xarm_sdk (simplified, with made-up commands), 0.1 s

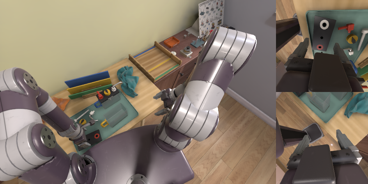R 243 -233 1130, 20 54 -82, 94 -35 0, 94. L 254 215 1001, 0 0 -100, 100 8 0, 87. Base. Camera 5 -25 1756, 49 -19 -85, -36 -93 0
right.set_servo_cartesian([242.8, -233.0, 1130.1, -179.8, -34.9, 69.1])
right.set_gripper_position(850)
left.set_servo_cartesian([253.5, 214.5, 1001.4, 179.9, -0.2, 94.6])
left.set_gripper_position(787)
base.move(0.0, 0.0, 0.0)

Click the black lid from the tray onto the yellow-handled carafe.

right.set_servo_cartesian([243.0, -233.1, 1130.0, -179.7, -34.9, 69.1])
left.set_servo_cartesian([253.3, 214.5, 993.9, 179.9, -0.2, 94.6])
base.move(-0.2, 0.1, 0.0)
